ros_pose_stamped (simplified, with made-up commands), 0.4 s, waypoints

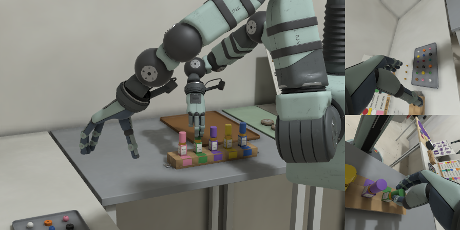R 475 -338 895, 0 -1 -100, -35 94 -1, 14, tips 13 26 104, 20 51 105, 5 53 106, -8 34 48. L 433 287 1054, 0 0 -100, -100 0 0, 81, tips 13 10 103, 18 -89 104, 3 -89 105, -11 -90 102. Base. Camera -79 1223 1444, 36 -89 -29, -92 -38 0
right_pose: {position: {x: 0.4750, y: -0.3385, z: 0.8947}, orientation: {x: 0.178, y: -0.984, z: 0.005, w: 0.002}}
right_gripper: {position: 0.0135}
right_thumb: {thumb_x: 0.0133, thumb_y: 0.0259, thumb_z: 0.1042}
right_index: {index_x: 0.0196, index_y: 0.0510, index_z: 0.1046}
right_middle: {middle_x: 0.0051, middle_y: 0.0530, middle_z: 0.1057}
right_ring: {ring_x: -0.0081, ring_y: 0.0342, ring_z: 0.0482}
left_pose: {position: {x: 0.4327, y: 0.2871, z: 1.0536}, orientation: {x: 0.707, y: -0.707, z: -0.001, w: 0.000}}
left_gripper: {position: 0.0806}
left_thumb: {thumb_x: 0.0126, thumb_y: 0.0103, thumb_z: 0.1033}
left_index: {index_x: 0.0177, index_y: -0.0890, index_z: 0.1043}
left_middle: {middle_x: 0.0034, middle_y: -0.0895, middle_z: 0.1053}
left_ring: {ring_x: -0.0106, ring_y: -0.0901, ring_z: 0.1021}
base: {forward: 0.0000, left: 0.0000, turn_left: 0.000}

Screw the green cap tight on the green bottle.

right_pose: {position: {x: 0.4754, y: -0.3375, z: 0.8945}, orientation: {x: -0.247, y: -0.969, z: 0.002, w: -0.001}}
right_gripper: {position: 0.0000}
right_thumb: {thumb_x: 0.0133, thumb_y: 0.0413, thumb_z: 0.0993}
right_index: {index_x: 0.0189, index_y: 0.0476, index_z: 0.1032}
right_middle: {middle_x: 0.0049, middle_y: 0.0425, middle_z: 0.1012}
right_ring: {ring_x: -0.0081, ring_y: 0.0347, ring_z: 0.0477}
left_pose: {position: {x: 0.4328, y: 0.2874, z: 1.0535}, orientation: {x: 0.707, y: -0.707, z: 0.000, w: 0.001}}
base: {forward: 0.0000, left: 0.0002, turn_left: 0.000}
